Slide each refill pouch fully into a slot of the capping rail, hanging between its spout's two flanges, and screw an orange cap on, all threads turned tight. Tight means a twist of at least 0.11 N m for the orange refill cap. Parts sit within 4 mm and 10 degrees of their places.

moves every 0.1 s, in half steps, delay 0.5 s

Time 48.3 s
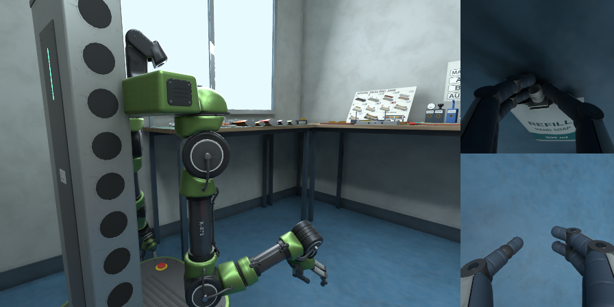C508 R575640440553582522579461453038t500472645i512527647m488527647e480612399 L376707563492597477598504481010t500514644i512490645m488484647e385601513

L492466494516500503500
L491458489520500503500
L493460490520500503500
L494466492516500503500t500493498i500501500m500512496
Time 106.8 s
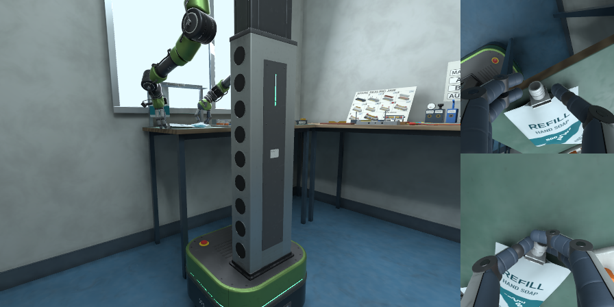C508 R455502623483598490594519529003t500488644i512500641m488517647e530408577 L414501553511597524487478597038t500528645i512473647m488473647e473411480

Lt500493497i500505498m500506498
Lt500492497m500507498
Lt500494498i500504499
Rt500511496m500478490 Li500503499m500508497
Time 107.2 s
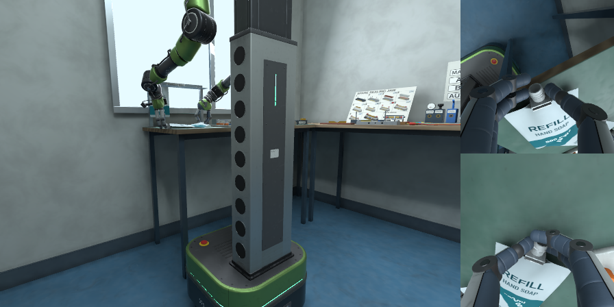C508 R455502623483598490594519529003t500488644i512500641m488517647e530408577 L413502553510596525487477596015t500517646i512486647m488484647e473411480

hold
hold
hold
Lt500492497i500502499m500510497
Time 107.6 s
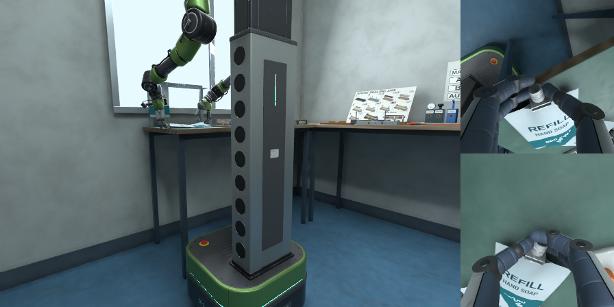C508 R455502623483598490594519529003t500488644i512500641m488517647e530408577 L413502553510596525487477596010t500515644i512490645m488484646e473411480

R502498498t500511496i500501501 L500496500t500485494i500507497m500516494
R504486498502502504500m500479491 L500488500504500502500t500481491i500510495m500519492
R506472500504502506500 L502476502506502506500i500509496m500520491
R510458501507502510500t500511496i500501500m500480491 L504466504509502511500m500522491
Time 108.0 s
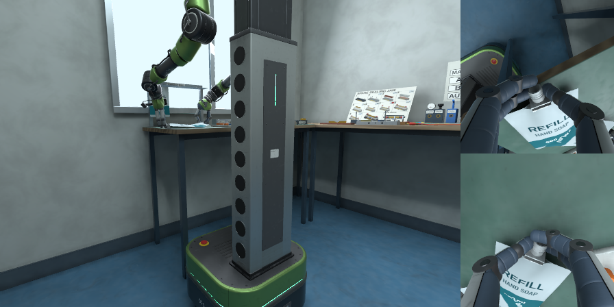C508 R455502623483598490594519529003t500488644i512500641m488516647e530408577 L413502553510596525487477596009t500515644i512492644m488484646e473411480

R512450503511502513500 L504458506511504513500m500524490
R516444503515504517500 L503452510515504517500t500484493m500523490
R518436505519506519500 L505446514517506521500
R520428505523506521500 L507440518518506527500
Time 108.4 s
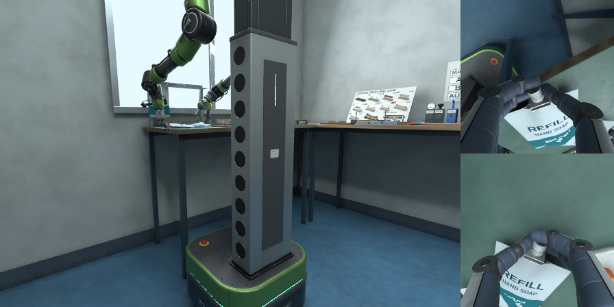C508 R455501623482598491594520528004t500487645i512501642m488516647e532408575 L413501553510596525487476596003t500512643i512499641m488483647e474410480

R522422505529504524500 L509436525518508531500
R522422503535500524500 L510434529518512535500
R522424501537496524500 L514436533518514539500
R520430499539494522500 L516438535516518541500
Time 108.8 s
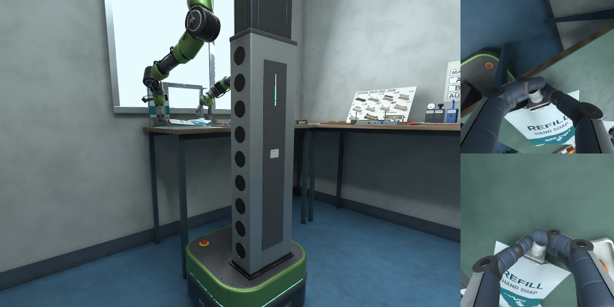C508 R456492624474597498593525528004t500487645i512501642m488516646e539411567 L413494555503595532492468594002t500511643i512501640m488483647e479409476

R516434499539492520500 L518440537516520541500t500486494i500501500m500524490
R514440497539490516500 L518444539514522541500
R512444497539488514500 L520446541514522539500
R512450495539488514500t500510496 L520450541512522539500
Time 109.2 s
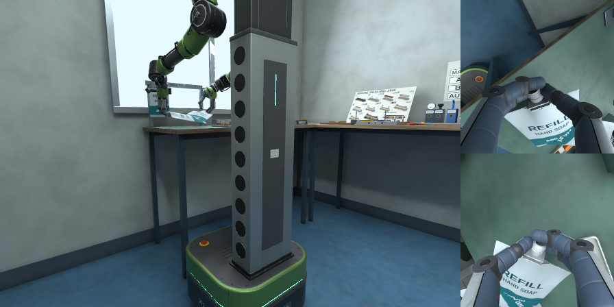C508 R460479625462591515589532531004t500487645i512501642m488516646e549412555 L414483560487590542504458591002t500511643i512501640m488483647e483407470

R512452497539486514500 L522450541510522539500
R510454497539486512500 L522452539510522541500t500487494m500523490
R508456496537486510500 L522456539508522539500
R508464494534488508500 L520460535508520535500t500488495
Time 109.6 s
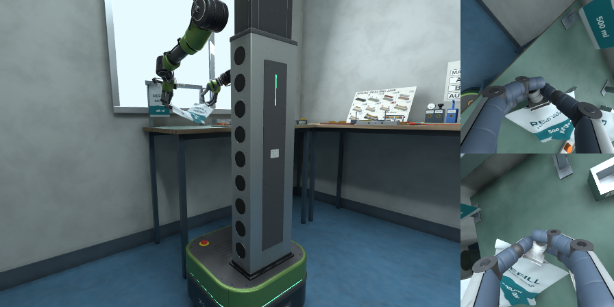C508 R462468626451581533584533543004t500487645i512501642m488516646e555411546 L417473567472581552525454585002t500511644i512501640m488483647e483405463

R506470496528490506500 L518468531504518530500
R506478498524492503500 L515474525505514524500
R504482498518494503500 L513480519503512520500
R502488498512496503500 L509486513
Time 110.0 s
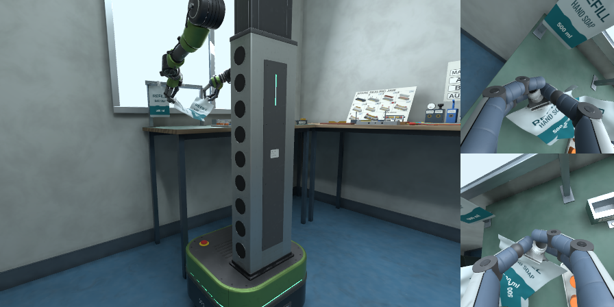C508 R464459626442567546577528557004t500487645i512501642m488516646e559410540 L420464574461569560546458578002t500512644i512502640m488483647e480405459

hold
R500498500502500500500
hold
Lt500489496i500499500m500522491
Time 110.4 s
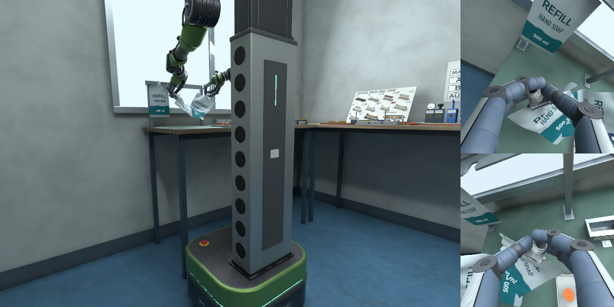C508 R465454625437557553573520566004t500487645i512501642m488516646e561409537 L423459579456560567560465572002t500512644i512502640m488483647e477405458

L500500498
hold
hold
R502500500 Li500499501m500520491
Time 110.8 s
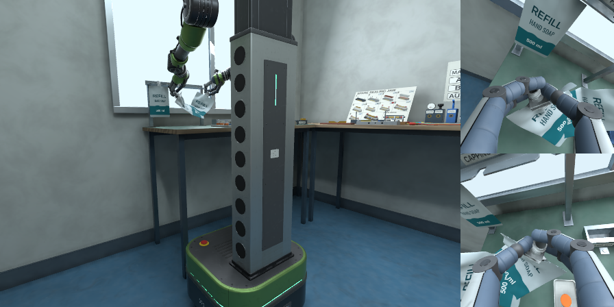C508 R465453625436555554572518567004t500487645i512501642m488516646e561409537 L424457581455558568563467570002t500512644i512502640m488483647e477405458

Lt500489495
hold
Li500499501m500520492
hold
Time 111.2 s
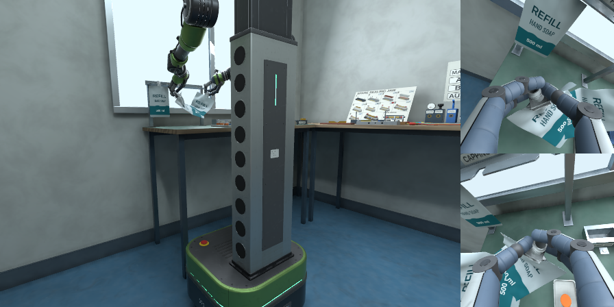C508 R465453625436555554572518567005t500487645i512501642m488515646e561409537 L424457581455558568563467570003t500513644i512501640m488484647e477405458

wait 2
Lt500490496
hold
R500498498502498500500 L502496502500502504500
R502492498506494500500 L506490508499506510500
R502486500510490501500 L509484517501510516500
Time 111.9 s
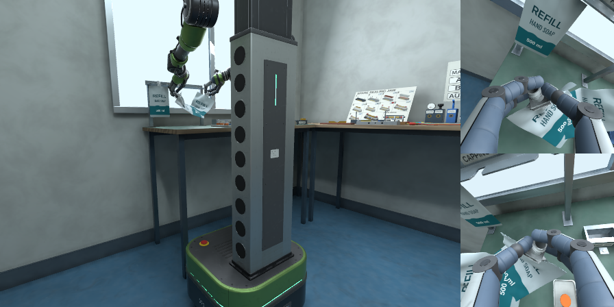C508 R465453626436555554572518567005t500487645i512501642m488515646e561409537 L424457581455558568563467570004t500513644i512500642m488484647e477405458

R504480500516486499500 L513478523501514520500
R502478502518484499500 L514474527501516524500
R504476502520482497500 L516470531500518528500
R502474506522482497500 L518470537498518530500
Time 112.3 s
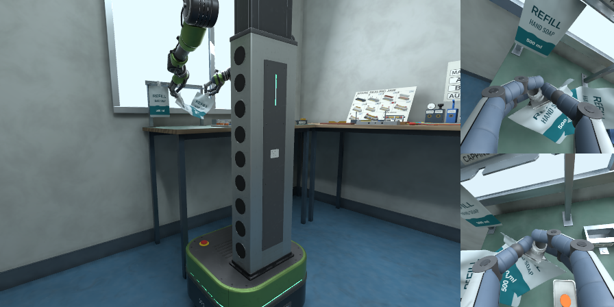C508 R465453626436554554571517568005t500487645i512501642m488515646e561409537 L424457581455558568565468569004t500513644i512500642m488484647e477405458

R500474506524480495500 L518468541498520532500
R497474510524482493500 L517468545498520534500
R497474512525482491500 L517468545496520536500
R495474514523484489500 L517470547496518536500t500491497m500520491
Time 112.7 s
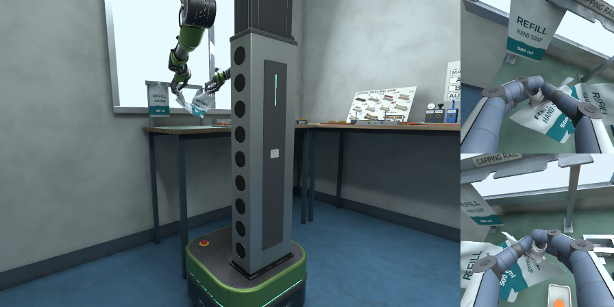C508 R465449626431549553565510575005t500487645i512501642m488515646e560409537 L426453586454551573574477563004t500513644i512500642m488484647e474406459

R493474516523484489500 L515468551494518536500
R493476520523486487500 L515470553494516534500
R491476522523486487500 L513470555494516536500
R489478525521488485500 L513472557492514536500m500519492
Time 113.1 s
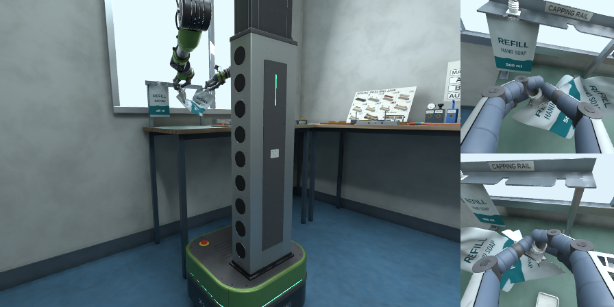C508 R465445627427544552557496582005t500487645i512501642m488515646e558410538 L429447593453543577584494554004t500513644i512499642m488484647e470407462

R486480527521490485500 L511474561492514536500
R484482529519492485500 L511476561492512532500
R486484529515494485500 L509480557492510528500
R486486527511496485500 L507484548491508524500
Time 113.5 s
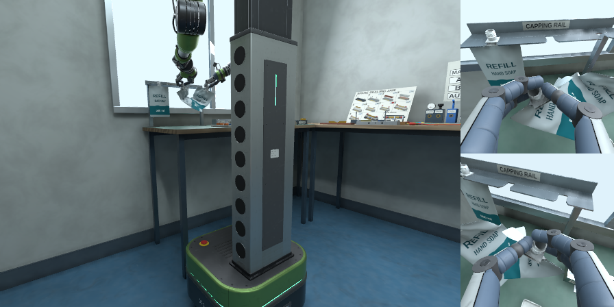C508 R464441631426542552548481585005t500487645i512501642m488515646e556410542 L431442602453535581588514546004t500513645i512500642m488485646e466409467

R489490523507498486500 L506488540491506520500
R491492516505500488500 L502490528491504514500
R496496508 L501494514
L502496504t500491497i500498501m500518493
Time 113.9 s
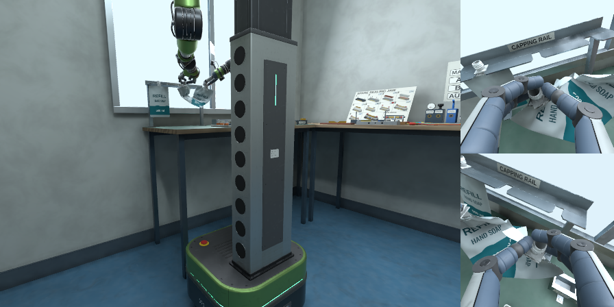C508 R461438636427543552541467585005t500487645i512501642m488515646e553411547 L433438613452529583586533538004t500514645i512500642m488485646e463411476

R502498498
hold
hold
Lm500516493
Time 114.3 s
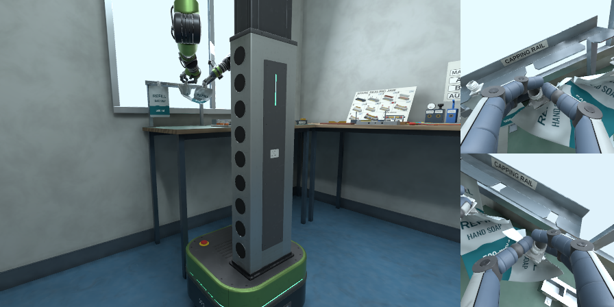C508 R459436640430547554538462584005t500487645i512501642m488515646e551412551 L433436619452529583584543534004t500514645i512500642m488485646e461412482

R500500498 Lt500491496i500499500
hold
hold
hold
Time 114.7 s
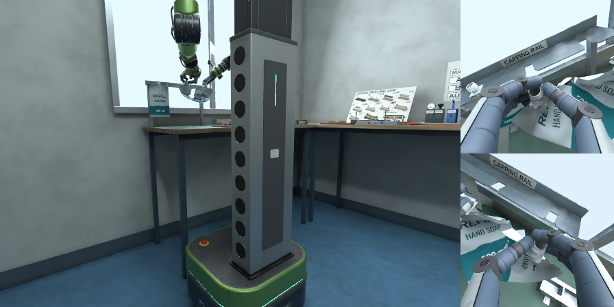C508 R459436640430547554538462584005t500487645i512501642m488515646e551412551 L434436619452529583584543534005t500514645i512498643m488485646e461412482

Lt500489496i500501500m500517493
Lt500487495i500502499m500518492
Lt500486495i500503499m500519492
hold
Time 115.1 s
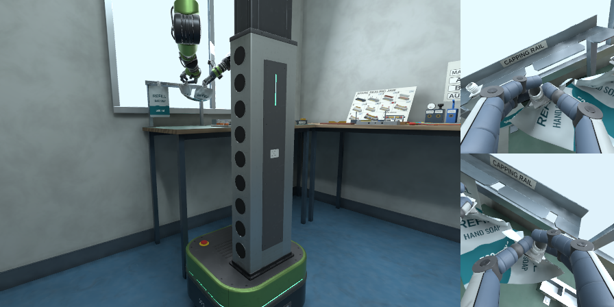C508 R459436640430547554538462584005t500487645i512501642m488515646e551412551 L433436619452529582584543534006t500514645i512497643m488485646e461412482

Lt500487495
hold
Lt500489496i500499501m500518493
Lt500490496i500498501m500517493
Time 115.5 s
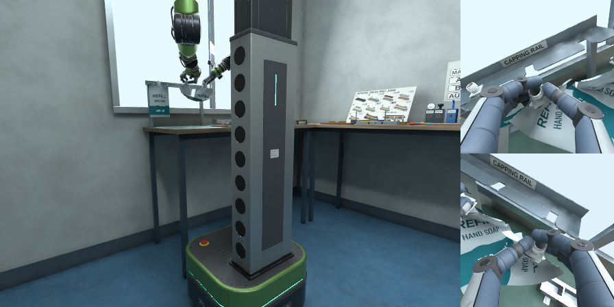C508 R459436640430547554538462584005t500487645i512501642m488515646e551412551 L433436619452529582584543534005t500514645i512499642m488485646e461412482

Lt500491497
R496498506 L494498506496502498500i500498501m500516494
R487498513500500498500 L487498513490506495500m500516493
R481498523 L479496523484510491500
R474500529500502496500 L472496528481514489500t500491496i500499500
R474500533500504494500 L470496532477514489500t500492497m500515494
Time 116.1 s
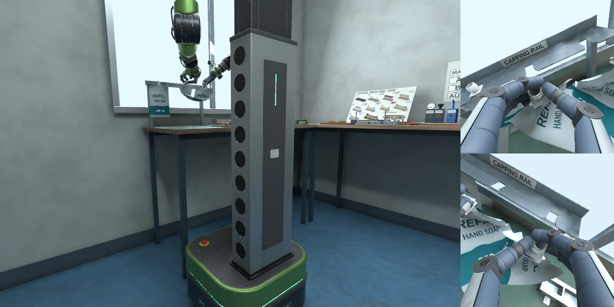C508 R459436640430547554538462584005t500487645i512501642m488515646e551412551 L433436619452529582584543534005t500514645i512499642m488485647e461412482

R472498532t500512495m500481492 L470496532477514489500i500499500
R476498527502502496500 L474496527479512489500t500490496m500516493
R481498521502502496500 L481496519484510491500i500501500
R489498511 L487494509490506493500
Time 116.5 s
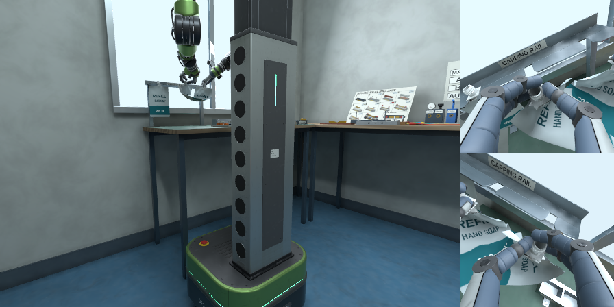C508 R457436642430547554538461584005t500487645i512501642m488515646e548412555 L431436622456536582586542528006t500514646i512498643m488485646e460412489

Lt500489496m500517493
hold
hold
hold
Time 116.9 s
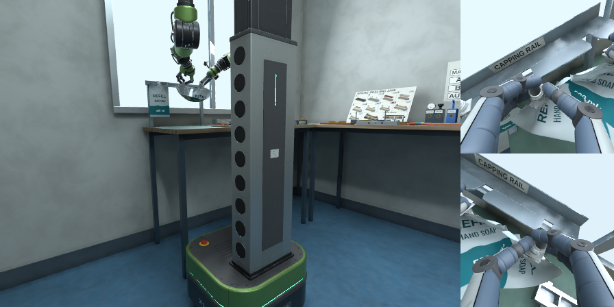C508 R452437648432549555539460583005t500487645i512501642m488515646e545412561 L426436628465549580591538516006t500514646i512497643m488485646e456411499

hold
Lt500490496i500499500m500516493
hold
hold
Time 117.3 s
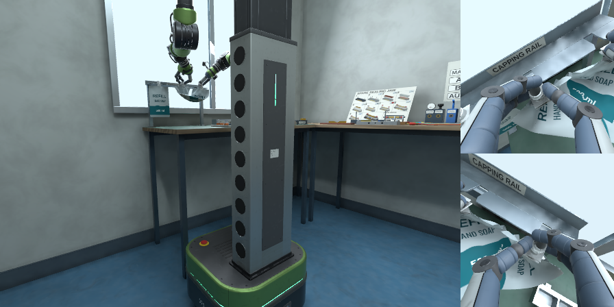C508 R451437649433549556539459583005t500487645i512501642m488515646e544412562 L425436629468552579592537513006t500514645i512498643m488485646e456411501

hold
hold
hold
hold
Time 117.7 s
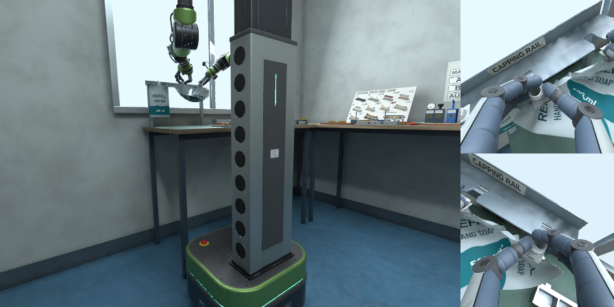C508 R451437649433549556539460583005t500487645i512501642m488515646e544412562 L425436629468552579592537513006t500514645i512498643m488485646e456411501

hold
Lt500489496i500501500m500517493
hold
hold
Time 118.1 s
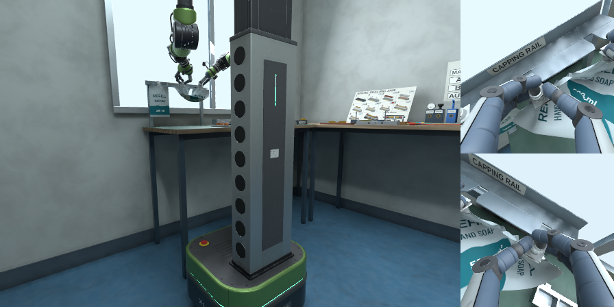C508 R451437649433549556539459583005t500487645i512501642m488515646e544412562 L425436629468552579592537513006t500514645i512497643m488485646e456411501

hold
hold
hold
hold
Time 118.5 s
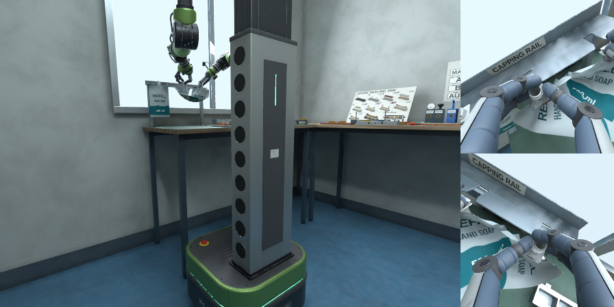C508 R451437649433549556539459583005t500487645i512501642m488515646e544412562 L425436629468552579592537513006t500514645i512497643m488485646e456411501

Lt500490496i500499500m500516493
hold
hold
hold
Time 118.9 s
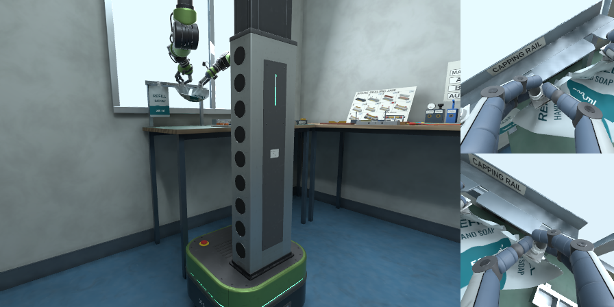C508 R451437649433549556539459583005t500487645i512501642m488515646e544412562 L425436629468552579592537513006t500514645i512498643m488485646e456411501

hold
hold
Lt500489496i500501500
hold
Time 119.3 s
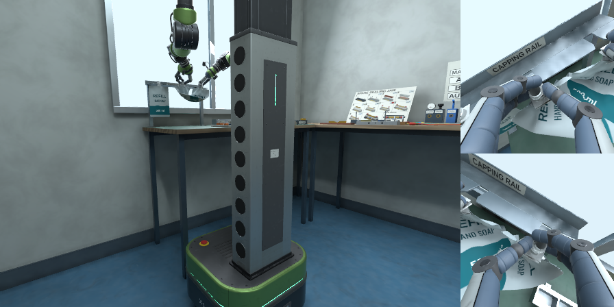C508 R451437649433549556539459583005t500487645i512501642m488515646e544412562 L425436629468552579592537513006t500514645i512497643m488485646e456411501

hold
hold
hold
hold
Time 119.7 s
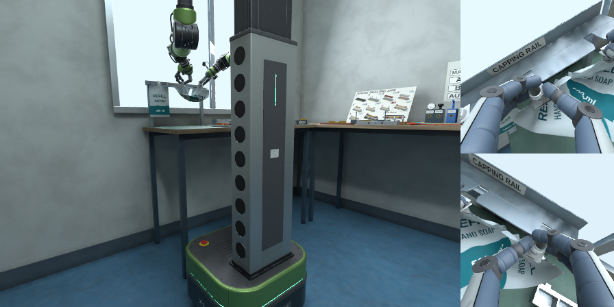C508 R451437649433549556539459583005t500487645i512501642m488515646e544412562 L425436629468552579592537513006t500514645i512497643m488485646e456411501

hold
hold
hold
Lt500490496i500499500m500516494
hold
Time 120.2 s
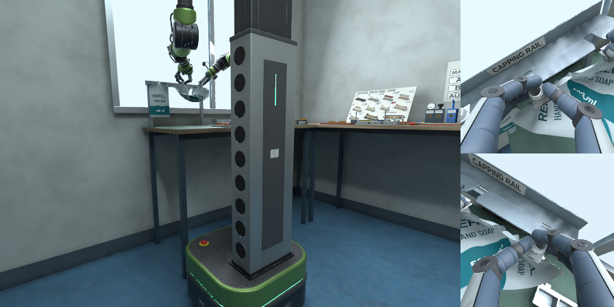C508 R451437649433549556539459583005t500487645i512501642m488515646e544412562 L425436629468552579592537513006t500514645i512498643m488485646e456411501

hold
hold
R498498502502500498500 L498500504494502500500
R496498504502502496500 L496498508490504497500
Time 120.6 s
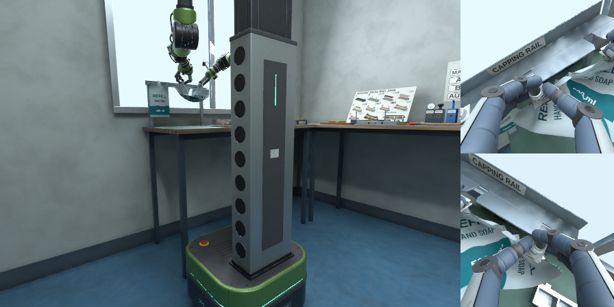C508 R451437649433549556539459583005t500487645i512501642m488515646e544412562 L425436629468552579592537513006t500514645i512498643m488485646e456411501

R496498506502502494500 L493498510488504497500
R494500508 L494498508
R494498508502500498500 L494500508
R494498508 L494498508
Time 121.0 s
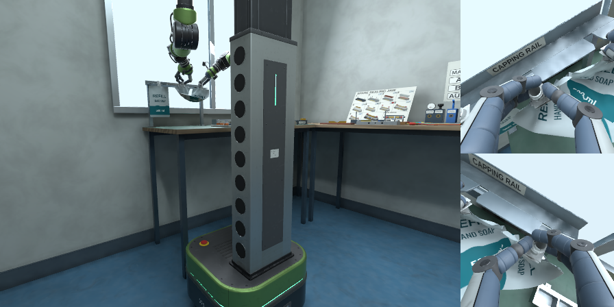C508 R451437649433549556539459583005t500487645i512501642m488515646e544412562 L425436629468552579592537513006t500514645i512497643m488485647e456411502

R494498506 L494496508
R494500508 L494498506
L496498504
R498498502
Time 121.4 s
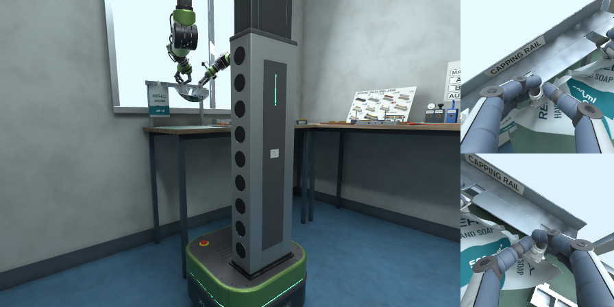C508 R450437651435551557539458582005t500487645i512501642m488515646e543411563 L424436631470557577593536509006t500514645i512497643m488485647e454410506

hold
hold
hold
hold
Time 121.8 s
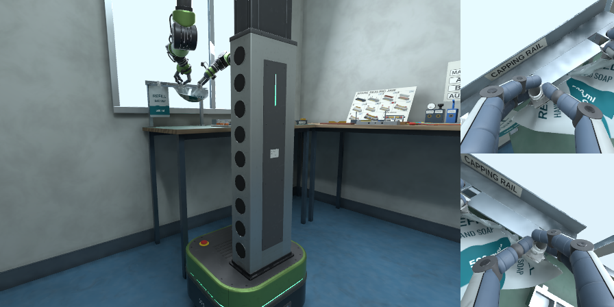C508 R449437652435550557539457582005t500487645i512501642m488515646e542411565 L423436632470557577593536509006t500514645i512497643m488485647e453410508

hold
L500496496
hold
hold
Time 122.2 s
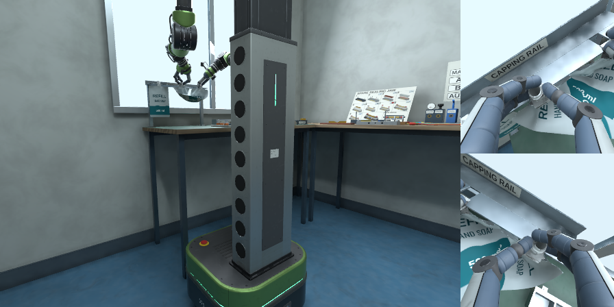C508 R449436653435550557539457582005t500487645i512501642m488515646e541411565 L423436632470557577593536509006t500514645i512497643m488485647e453410508

hold
R498498500500498498500 L498498500498500500500
R496496504 L496498504
R494496508500496496500i500499500m500482493 L494498508
R491498510 L493498510
R489500511 L491498510
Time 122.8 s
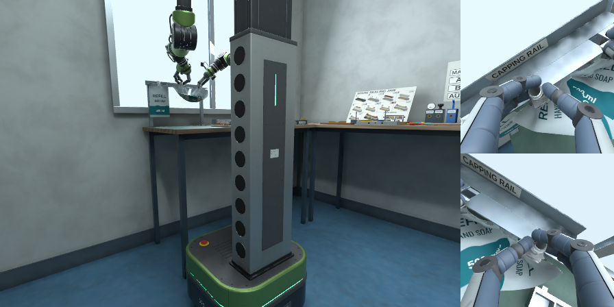C508 R449437653435550557539457582005t500487645i512501642m488515646e542411565 L423436632470557577593536509006t500514645i512497643m488485647e453410508

R489500513 L489498511
R487498515 L487498515
R487498515t500510496 L487498517
R487498515i500501500m500482493 L487498515
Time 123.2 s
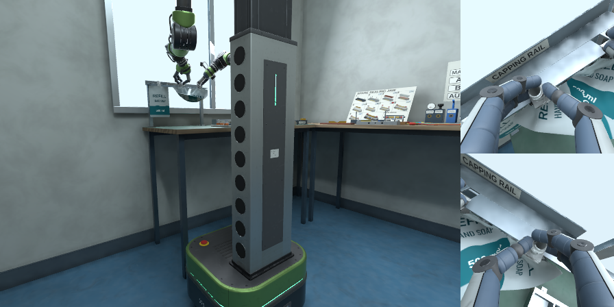C508 R448436654435551556537457583004t500487645i512501642m488516646e540411567 L422436634470558576593536509006t500514645i512497643m488485647e452409509

R489498513 L489498511
hold
R498498502
hold
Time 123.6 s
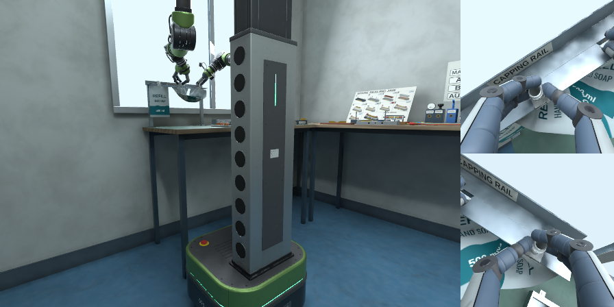C508 R445436657435551556536457583004t500487645i512501642m488516647e538410570 L420436637470558576593536509006t500514645i512497643m488485647e451408512

Rt500511496i500499500
hold
hold
hold
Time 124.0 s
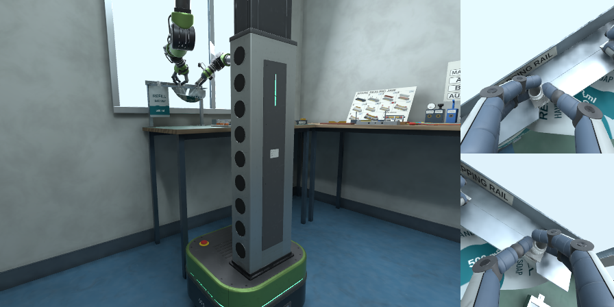C508 R444436659435552555536457583005t500487645i512502642m488516647e537410572 L418436638470558576593536509006t500514645i512497643m488485647e450408514

hold
hold
Rt500510496m500484493
hold
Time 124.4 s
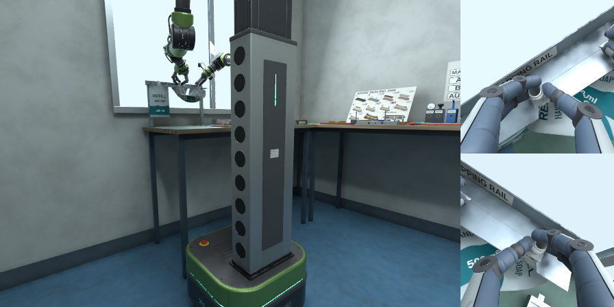C508 R444436659435552556536457583004t500487645i512501642m488516647e537410572 L418436638470558576593536509006t500514645i512497643m488485647e450408514

L500498498
hold
hold
hold
